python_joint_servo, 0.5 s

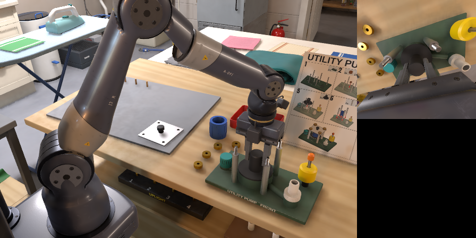R joints 41 38 83 0 59 -39, 413 -312 87, 0 0 -100, -4 -100 0, 37. Torso joints 487. Base. Camera -275 -528 651, 70 47 -53, 54 -84 -4
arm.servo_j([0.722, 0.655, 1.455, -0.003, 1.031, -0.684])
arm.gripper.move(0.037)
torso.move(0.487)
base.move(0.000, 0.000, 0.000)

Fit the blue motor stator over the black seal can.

arm.servo_j([0.722, 0.658, 1.459, -0.003, 1.026, -0.684])
arm.gripper.move(0.056)
